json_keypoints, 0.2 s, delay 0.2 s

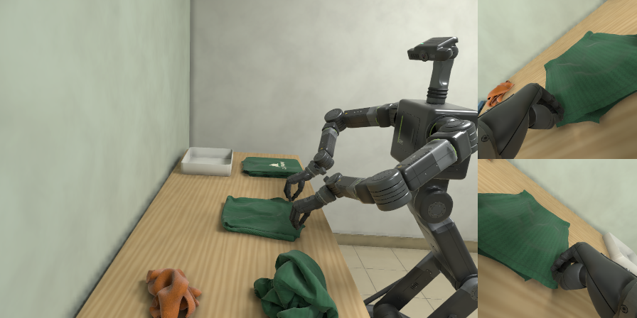R 455 -172 47, 12 7 -99, 99 -1 12, 0, tips 14 46 122, 22 55 126, 4 54 125, -13 55 122, -28 57 110. L 458 79 46, 12 -7 -99, -99 1 -12, 0, tips 14 -43 124, 22 -53 126, 3 -52 125, -13 -52 122, -28 -54 109. Base. Camera 669 1338 678, 2 -96 -29, -100 -4 5
{"right": {"points": [440.6, -180.1, 165.7, 445.2, -172.0, 45.7, 465.0, -172.2, 48.1], "thumb": [14.3, 45.6, 122.4], "index": [21.9, 55.4, 125.9], "middle": [4.3, 54.3, 125.4], "ring": [-12.7, 54.8, 121.8], "little": [-27.9, 57.3, 109.7]}, "left": {"points": [444.1, 86.8, 165.2, 448.1, 78.8, 45.1, 468.0, 78.6, 47.5], "thumb": [13.5, -43.1, 124.4], "index": [21.5, -52.8, 125.8], "middle": [3.4, -52.1, 125.4], "ring": [-12.5, -52.3, 121.6], "little": [-27.7, -54.0, 109.3]}, "base": [0.0, 0.0, 0.000]}

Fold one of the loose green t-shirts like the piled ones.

{"right": {"points": [449.9, -180.1, 169.7, 446.5, -172.0, 48.6, 482.4, -172.3, 53.0], "thumb": [14.1, 31.4, 124.2], "index": [21.4, 61.8, 125.8], "middle": [3.5, 61.4, 125.8], "ring": [-12.7, 62.2, 121.8], "little": [-27.7, 63.7, 109.3]}, "left": {"points": [454.1, 87.4, 169.6, 453.2, 79.5, 48.9, 483.0, 79.1, 52.4], "thumb": [15.2, -34.4, 124.4], "index": [20.8, -59.1, 125.3], "middle": [4.3, -59.3, 125.4], "ring": [-12.5, -59.8, 121.6], "little": [-27.5, -61.3, 109.4]}, "base": [0.1, -0.3, 0.000]}
